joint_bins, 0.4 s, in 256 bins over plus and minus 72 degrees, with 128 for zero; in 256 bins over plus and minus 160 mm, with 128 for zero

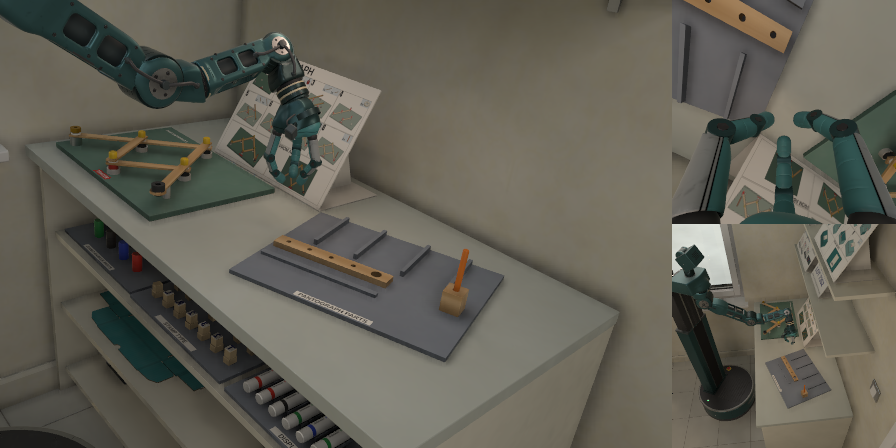R joints -27 48 56 -39 -92 -108, 607 189 898, 0 0 -100, -64 77 0, 28, tips 0 -22 152, 19 11 152, -19 11 152. Torso joints 671. Base. Camera 286 -1015 1393, 30 85 -43, 95 -28 12

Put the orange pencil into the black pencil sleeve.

128 128 128 128 128 128 48 128 128 128 128 128 128 128 128 128 128 128 128 110
